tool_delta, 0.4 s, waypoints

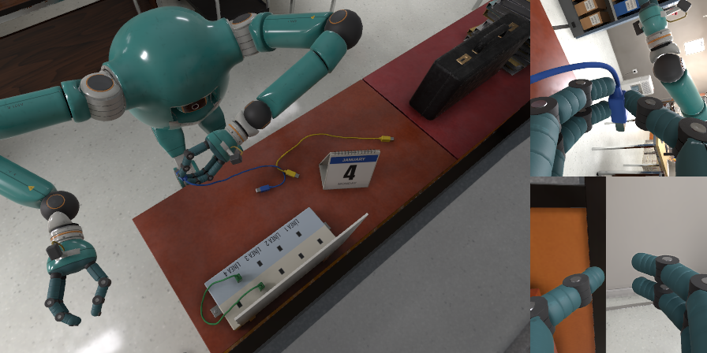R -341 676 48, 41 11 -91, -90 -10 -42, 23, tips 0 -21 146, 12 19 147, -12 19 147. L -180 690 364, -74 23 -62, -41 -90 15, 6, tips 0 12 146, 12 -11 146, -12 -12 147. Base. Camera 844, 2 89 46, 100 -2 0

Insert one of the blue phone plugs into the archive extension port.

R500500500500500500500t500500500i500500500m500500500 L541517596511530534494t500471483i500521490m500524488 B500500500
